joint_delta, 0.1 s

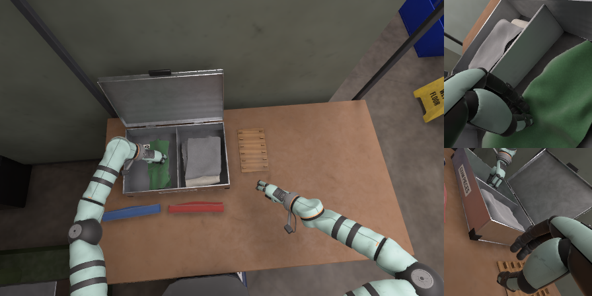R joints 102 96 -118 127 21 -2 70, 456 -240 962, 24 24 -94, 67 66 34, 28, tips 13 19 104, 18 60 105, 3 59 105. L joints 76 37 -58 44 135 -85 -54, 627 156 886, 5 -1 -100, 0 100 -1, 3, tips 13 -31 104, 17 -47 105, 3 -47 105. Torso joints 237. Base. Camera 298 -72 1891, 34 -3 -94, -9 -100 0

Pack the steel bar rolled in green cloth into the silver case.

R500500500500500501500499t500499500i500500500m500500500 L500485507488503504496501t500500500i500499500m500499501 B500500500
